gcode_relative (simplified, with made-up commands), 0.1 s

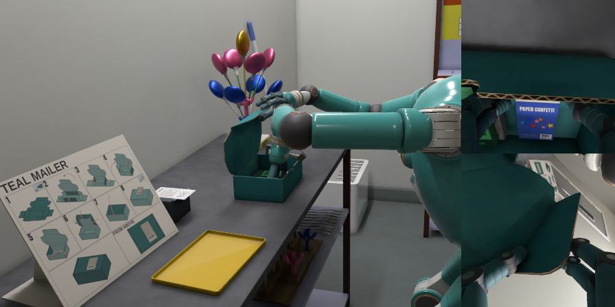R 638 -74 238, 51 86 -7, -56 39 73, 32, tips 0 -23 143, 12 31 146, -12 22 144. L 558 42 21, 18 -2 -98, 0 100 -2, 68, tips 0 43 145, 12 -42 146, -12 -42 146. Base. Camera 78 1544 593, 37 -89 -28, -93 -37 -6

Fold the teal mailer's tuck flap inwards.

T1 G91 G1 X-1.1 Y1.0 Z-1.5 A-2.1 B-3.7 C-1.0 S34.9
T2 G91 G1 X0.0 Y0.0 Z0.0 A0.0 B0.0 C0.0 S72.1
